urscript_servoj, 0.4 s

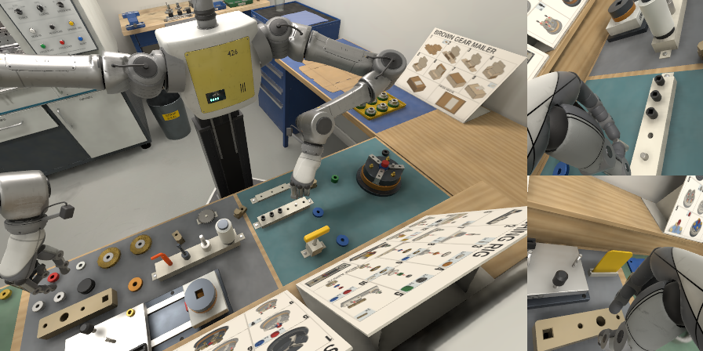R joints 48 112 -68 106 -112 49 -108, 474 -615 169, 0 1 -100, 71 -70 0, 10, tips 16 33 135, 17 71 136, 7 47 81, -11 43 71. L joints 62 55 -82 133 38 -54 52, 512 56 90, 0 1 -100, -63 78 0, 0, tips 18 -42 122, 19 -62 123, 7 -48 70, -11 -45 62. Torso joints 770. Camera 897 -240 732, -60 27 -75, 47 88 -6
servoj([0.8435, 1.9584, -1.1828, 1.8559, -1.9539, 0.8483, -1.8908]) # right
rq_move(230) # right
set_thumb([0.016, 0.033, 0.135]) # right
set_index([0.017, 0.071, 0.136]) # right
set_middle([0.007, 0.047, 0.081]) # right
set_ring([-0.011, 0.043, 0.071]) # right
servoj([1.0849, 0.9680, -1.4296, 2.3176, 0.6648, -0.9500, 0.9061]) # left
rq_move(255) # left
set_thumb([0.018, -0.042, 0.122]) # left
set_index([0.019, -0.062, 0.123]) # left
set_middle([0.007, -0.048, 0.070]) # left
set_ring([-0.011, -0.045, 0.062]) # left
set_torso([0.770])

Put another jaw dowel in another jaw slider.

servoj([0.8437, 1.9586, -1.1829, 1.8533, -1.9513, 0.8475, -1.8944]) # right
rq_move(229) # right
set_index([0.017, 0.072, 0.136]) # right
servoj([1.2239, 1.2727, -1.5231, 2.3252, 1.0873, -0.6206, 0.3871]) # left
set_thumb([0.019, -0.046, 0.120]) # left
set_index([0.020, -0.058, 0.121]) # left
set_ring([-0.011, -0.046, 0.062]) # left
set_torso([0.769])
